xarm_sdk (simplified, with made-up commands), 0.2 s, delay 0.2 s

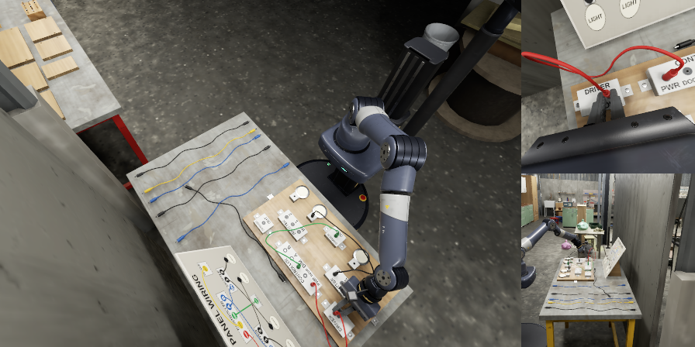R 596 456 63, 57 0 -82, -2 -100 -1, 11. Base. Camera 841 326 1008, -32 -39 -87, -80 60 3
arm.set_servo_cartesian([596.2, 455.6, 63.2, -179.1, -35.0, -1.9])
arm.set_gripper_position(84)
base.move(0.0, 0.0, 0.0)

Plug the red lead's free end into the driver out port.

arm.set_servo_cartesian([597.7, 455.3, 52.4, -179.1, -34.5, -1.8])
arm.set_gripper_position(3)
base.move(0.1, -0.1, 0.0)
